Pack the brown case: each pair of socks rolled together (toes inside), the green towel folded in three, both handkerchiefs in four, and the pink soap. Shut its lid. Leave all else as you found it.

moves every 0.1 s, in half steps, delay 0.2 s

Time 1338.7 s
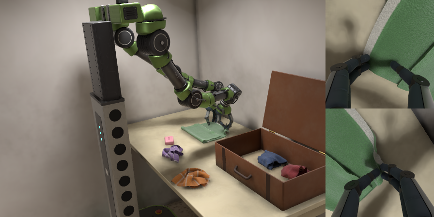C518 R581692719512599506596490474000t500492646i512509647m488509647e524623658 L565700764500600500432500427046t500533646i512470646m488470646e504605751

Lt500495500i500503501m500503501
L494502498i500504501m500504501
L492502495t500495500i500505500m500505500
L491504493t500494500i500506500m500506500
L489504493t500494500i500506500m500506500
L489502493t500494500i500505500m500506500
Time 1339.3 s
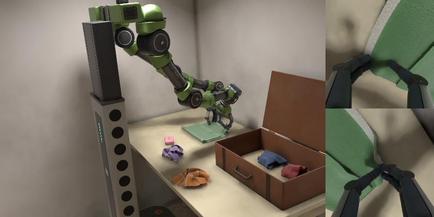C518 R582692719512599506596490474000t500492646i512509647m488509647e524623658 L565699764500600500432500427039t500529646i512473647m488473647e503606750

L489502493t500494500i500505500m500506500
L489504493t500494500i500505500m500506500
L489504493t500494500i500505500m500506500
L489504491t500494500i500505500m500506500
Lt500494500i500505500m500506500
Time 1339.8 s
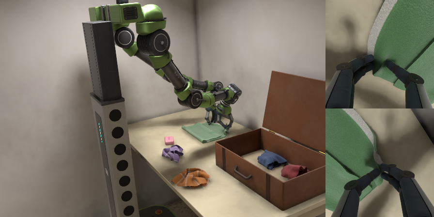C518 R582692719512599506596490474000t500492646i512509647m488509647e524623658 L564699763500600500432500427023t500521646i512480647m488481647e501609749

L491502493t500494500i500505500m500506500
L491502493t500494500i500505500m500506500
L491502493t500494500i500505500m500506500
L491504493t500494500i500505500m500506500
L489504493t500493500i500506500m500506500
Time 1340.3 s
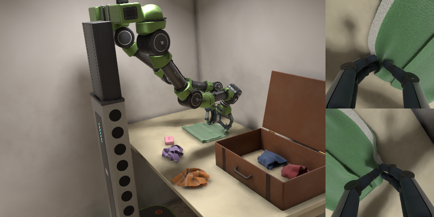C518 R582692719512599506596490474000t500492646i512509647m488509647e524623658 L563699762500600500432500427009t500513646i512486647m488489647e499611748

L489504491t500493499i500506499m500506499
Lt500498499i500506500m500507499
L491504493i500506500m500503499
L491504493i500507500
L491504493i500507499
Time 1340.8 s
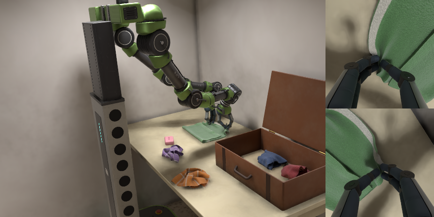C518 R582692719512599506596490474000t500492646i512509647m488509647e524623658 L562699761500600500432500427000t500509647i512491647m488492648e497612747

L491504493t500495498i500504498m500505498
Lt500489495i500508496m500509496
Lt500483492i500512494m500513494
Lt500482491i500514493m500514493
Lt500483492m500514494
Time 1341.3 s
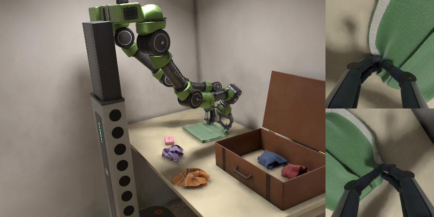C518 R582692719512599506596490474000t500492646i512509647m488509647e524623658 L562699760500600500432500427000t500510646i512493648m488493647e496614747

Li500513494
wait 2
R496496500502500496500 L490490499503494490500
R492492497502500494500 L486478499508488481500
R490488497503500492500 L482466501512484473500
R488484497505500490500 L480460498513482469500
R484482495505500488500 L474462498512482471500
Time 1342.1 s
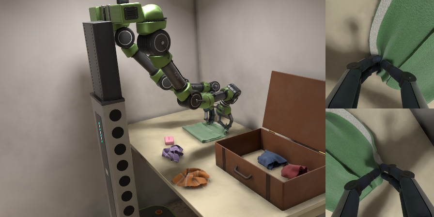C518 R581691719514599507596488474000t500492646i512509647m488509647e522624657 L561697761508600504436508424000t500509646i512494647m488493647e487621744

R481478492507500487500 L470466496508482475500
R477476490507500485500 L468470495506482476500
R475472488509500483500 L468472495506482476500
R475472488509500483500 L468472495506482476500
R475472490507500485500 L470474494506482478500
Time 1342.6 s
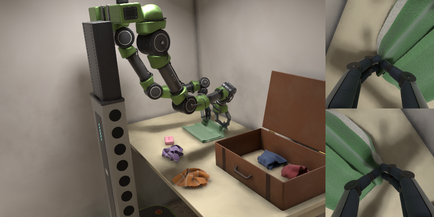C518 R578687718522597511595481474000t500492646i512509647m488509647e516628653 L556691760524596511448523418000t500509646i512494647m488493647e472630739

R481480492505500488500 L478480494
hold
L494496500500498496500
hold
hold
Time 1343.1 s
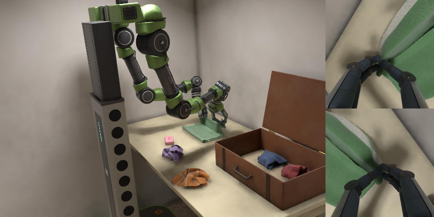C518 R574683716530594515593475473000t500493646i512509647m488509647e508632647 L552687759533593517458530414000t500509646i512494647m488493647e460634735

L498498498
hold
hold
R483496491502500498500 L486498495500498498500
R465494485502500496500 L475496492502498496500
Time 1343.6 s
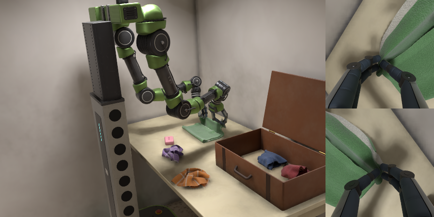C518 R575683716530594516593474473000t500493646i512509647m488509647e508632647 L552687759534593517459531414000t500509646i512494647m488493647e460634735

R452494478502500496500 L463494487502498494500
R446494475502500496500 L459492487502498494500
R450500478 L461496487
R455506480500500500500 L467502487500498500500
R461510483498500504500 L473508490498498502500
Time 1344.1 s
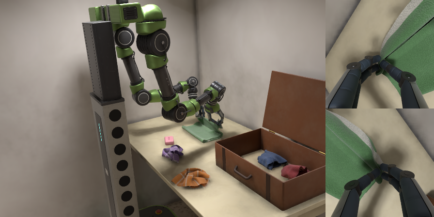C518 R566682713533593517592473472000t500493645i512509647m488509647e500635641 L546686757536591518461533414000t500509645i512494647m488493647e452636732

R463514483498500506500 L475510490498500504500
R463514483498500506500 L475510490498500504500
R461514483498500506500 L473510488498500504500
R463516483496500506500 L473512488498500506500
R465522483495500508500 L475514488
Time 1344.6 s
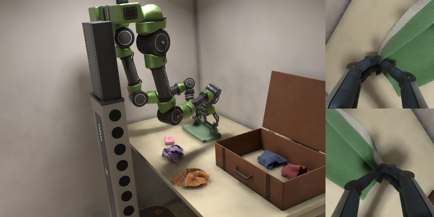C518 R560685710530594516593475473000t500493645i512509647m488509647e496636638 L541688756534592517460531414000t500509645i512494647m488493647e449637731

R467526485495500510500 L475516490498500506500
R469528485495500510500 L475518490498500506500
R469530485495500510500 L475518490498500506500
R471528486495500508500 L477516490498500506500
R479518488498500506500 L483512491
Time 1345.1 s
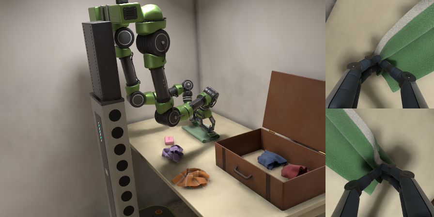C518 R552690706524596512594480474000t500493645i512509647m488509647e493637635 L536691753531594516459528413000t500509646i512494647m488493647e445637730

hold
R494502496
hold
hold
hold
R506496502 L504496502
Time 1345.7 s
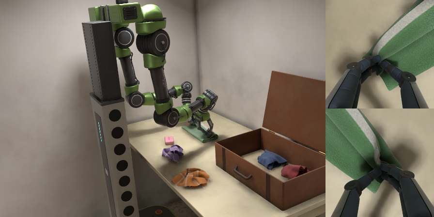C518 R550693705521597511595482474000t500493645i512508647m488509647e492637634 L534693752529595515459526413000t500509646i512494647m488493647e444637729

R513492507 L510494505
R521490510 L515492509
R523490512 L517492509
R523494512 L515496509
R521500512 L513500507
R521504510 L512502505
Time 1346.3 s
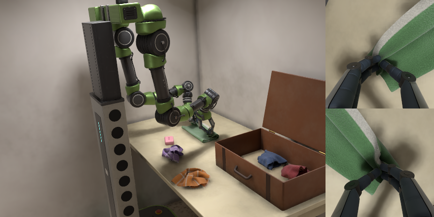C518 R553692707521597511595482474000t500493645i512508647m488509647e495636637 L536692753529595515459526413000t500509646i512494647m488493647e447637731

R519506508 L512502505
R514504505 L508502505
R508502503
L500500500
hold
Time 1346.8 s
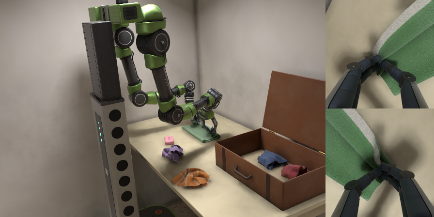C518 R557693709521597511595482474000t500493645i512508647m488509647e498636639 L539693755529595515459526413000t500509646i512494647m488493647e449637731

hold
hold
hold
R498500500
hold
R498500502
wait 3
R496498498t500516492 L496500498
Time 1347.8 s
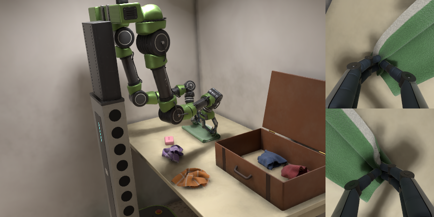C518 R557693709521597511595482474000t500493645i512508647m488509647e498636640 L539693755529595515459526413000t500509646i512494647m488493647e449637731

R494498496t500509495i500492496m500492496 L494500498t500490495i500507496m500508496
R490500495t500497498i500502498m500502498 L492500495t500502498i500495498m500497498
R490500495t500488500i500510499m500509499 L490498495t500510500i500488499m500489499
R490500495t500487501i500511500m500511500 L490500495t500512501i500487500m500488500
R490500495 L490500495t500511501
R490500495t500496500i500504500m500504500 L490500495t500504500
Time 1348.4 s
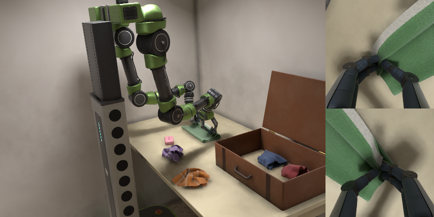C518 R556693708521597511595482474010t500486645i512513646m488513646e497636639 L538693754529595515459526413010t500514645i512487646m488487646e448637731

R490502495t500499500i500501500 L490500495i500499500m500499500
R491500493 L491500493t500499500
R489500493 L489502493
R483500491 L483502491
R477502488 L477502488
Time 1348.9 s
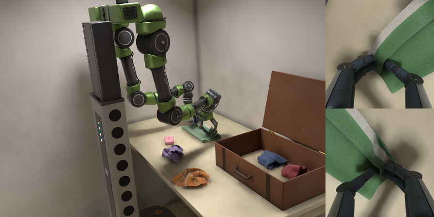C518 R554693707522597511595482474023t500480645i512519647m488519646e496636638 L536693753529595515459526413023t500520645i512481646m488481647e446637730

R471500486 L471500486
R467498483 L467498483
R465498483 L465498483
R465498483 L467496483
R465494483 L465494483
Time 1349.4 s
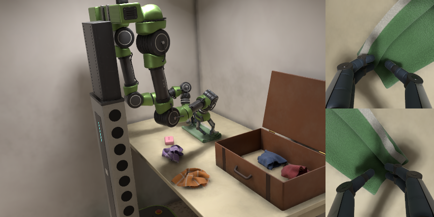C518 R549693705522597511595482474023t500480645i512519647m488519646e491637634 L531693750529595515459526413022t500520645i512481646m488481647e440637728

R465490483 L467490483500500498500
R465482481502500494500 L465482483503500492500
R465474481505500488500 L465474483507500487500
R469458483507500489500 L469458483
R475448488505500492500 L475448486
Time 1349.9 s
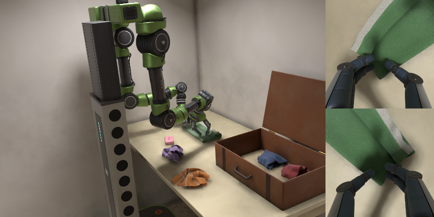C518 R542691701524596512594480473023t500480645i512519647m488519646e485637628 L524691747532593516460529413022t500520645i512481646m488481647e432637725

R487458493 L485456491
R494476496
hold
hold
hold
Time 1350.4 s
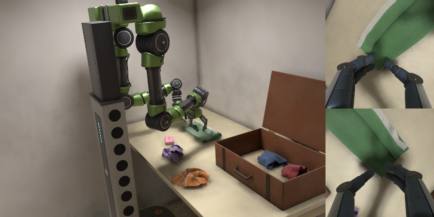C518 R539684700527595514594477473023t500480645i512519647m488519646e482637625 L521684745535592518460532414022t500520645i512481646m488481647e427637724

hold
R517500509t500505500i500495500m500496500 L517500509500498500500t500495500i500505500m500505500
R538502521 L537502517498498500500
R556502531t500505500i500495500m500496500 L554502527498496502500t500495500m500505500
R561504533498500502500t500505500i500495500m500496500 L558504527498496502500t500495500i500505500m500505500
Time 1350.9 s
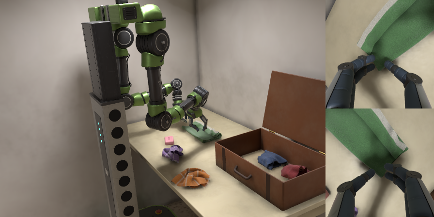C518 R541684700527595514594477473018t500482646i512517647m488518646e482637625 L522684746534592518461531414018t500518646i512483646m488483647e428637724

R561504533t500505500i500495500m500496500 L560504529498496502500t500495500i500505500m500505500
R562502531t500505500i500495500m500496500 L558502527498496502500t500495500i500505500m500505500
R560502531500500502500t500505500i500495500m500496500 L556502527498496502500t500495500i500505500m500505500
R562502531t500505500i500495500m500496500 L556502527498496502500t500495500i500505500m500505500
R561502533t500505500i500495500m500495500 L558502527498496502500t500496500i500505500m500505500
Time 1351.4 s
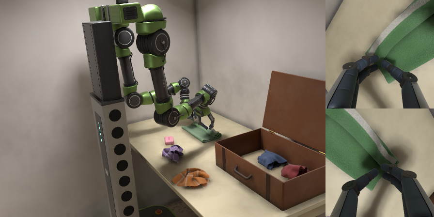C518 R554685708526596513594478473003t500490646i512509647m488511646e494636636 L535685752532593517463529412002t500510646i512490647m488491647e443637729

R561502533i500496500m500495500 L560502527496496502500t500498499i500501499m500502499
R562502531498500502500m500495500 L560502527t500494497i500505498m500506498
R558502529t500504498i500496498m500498499 L554502527498496500500t500489495i500508497m500509496
R540502521t500507497i500494497m500496498 L539500519t500486493i500511496m500511495
R521500512t500510495i500491496m500494497 L519498510500498500500t500493497i500505498m500506497
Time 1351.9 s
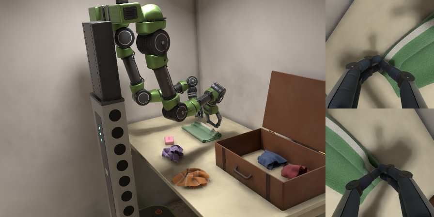C518 R567686715524596513594480474000t500495646i512505647m488506647e505633646 L548686758531594516465527410000t500504644i512496646m488496646e456635734

Rt500507497i500494498m500495498 L506498502t500500501i500499500m500501500
Rt500501500i500498500m500499500 Li500499500
Rm500501500 Lt500499500i500501500
Ri500498499
Rt500501499i500498499
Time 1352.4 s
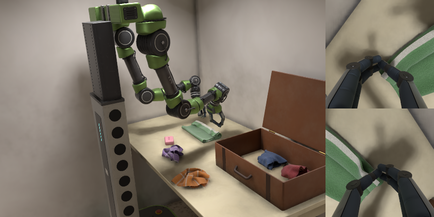C518 R570686716524596512594480474000t500496645i512504647m488505646e508632648 L550686760530594516466526410000t500504645i512495646m488496647e459635735

Rm500499500
Rt500502499 L498500500
hold
hold
hold
L500500498
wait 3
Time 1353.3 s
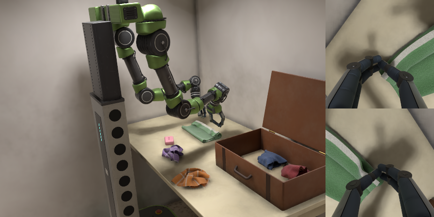C518 R570686716524596512594480474000t500496645i512504647m488506646e508632648 L550687760530594516466526410000t500504645i512495646m488496647e459634735

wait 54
R496500504501504510500t500501499i500499499m500500499 L500498498490492505500t500500499i500500499m500501500
R493500509502508522500t500494500i500506500m500506500 L500496498477484512500t500507500i500494500m500494500
R491500515503510532500t500485500i500514500m500513500 L502496498469476515500t500515501i500486501m500486500
R491500515503510536500t500482501i500514500m500516501 L504498498466474517500t500518501i500483501m500486500
R491500517503510536500t500486500i500514500 L504498496466472517500m500486500
R489500515503510536500 L504496496466472519500t500507500
